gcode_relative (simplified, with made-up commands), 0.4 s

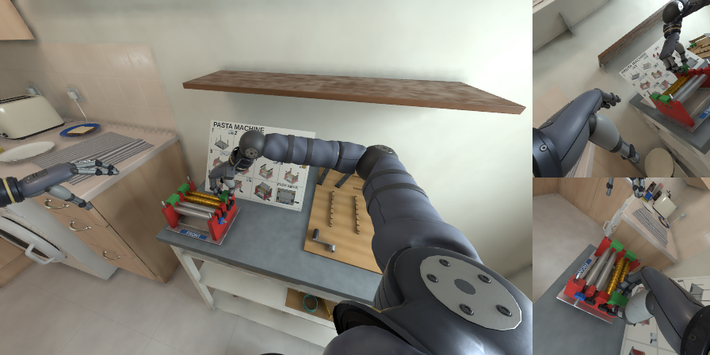R 555 -167 125, -1 2 -100, 80 61 0, 17, tips 15 31 124, 23 62 125, 6 63 125, -10 43 56, -22 42 51. L 702 140 194, 19 -54 -82, -27 78 -57, 96, tips 15 12 123, 21 -106 124, 4 -106 125, -13 -107 122, -28 -104 102. Base. Head -33 39. Camera 122 -47 542, 65 -43 -63, -55 -84 0

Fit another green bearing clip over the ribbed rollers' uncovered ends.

T1 G91 G1 X0.2 Y-0.5 Z-11.4 A0.0 B0.0 C0.0 S2.2
